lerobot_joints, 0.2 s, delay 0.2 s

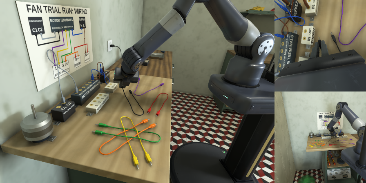R joints -4 63 71 -50 51 -53, 628 -89 54, 16 -59 -79, -99 -8 -14, 10. Torso joints 542. Base. Camera 649 649 388, -12 -89 -44, -99 10 6
{"j1.pos": -4.5, "j2.pos": 63.5, "j3.pos": 70.5, "j4.pos": -50.4, "j5.pos": 50.8, "j6.pos": -52.6, "grip.pos": 9, "t1.pos": 542.3, "forward.pos": 0.0, "left.pos": 0.0, "turn_left.pos": 0.0}

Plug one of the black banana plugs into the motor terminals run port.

{"j1.pos": -1.3, "j2.pos": 58.5, "j3.pos": 67.5, "j4.pos": -28.7, "j5.pos": 44.7, "j6.pos": -52.0, "grip.pos": 0, "t1.pos": 542.3, "forward.pos": 0.0, "left.pos": 0.1, "turn_left.pos": 0.0}
